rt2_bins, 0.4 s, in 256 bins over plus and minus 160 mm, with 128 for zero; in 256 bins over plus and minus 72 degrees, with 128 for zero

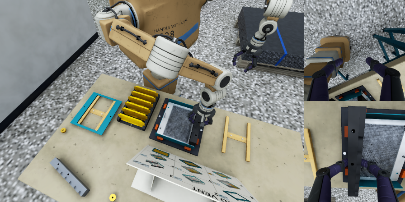R 424 -115 71, 1 0 -100, -86 -52 -1, 23, tips 0 -20 145, 0 20 146. L 345 309 137, 0 -9 -100, 100 1 0, 56, tips 0 36 146, 0 -36 147. Base. Camera 548 -492 740, -45 34 -82, 61 79 -1

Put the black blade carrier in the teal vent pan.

0 128 128 121 128 128 128 238 128 128 128 128 128 128 128 128 128 128 128 128 143 128 128 128 128 128 128 128 128 128
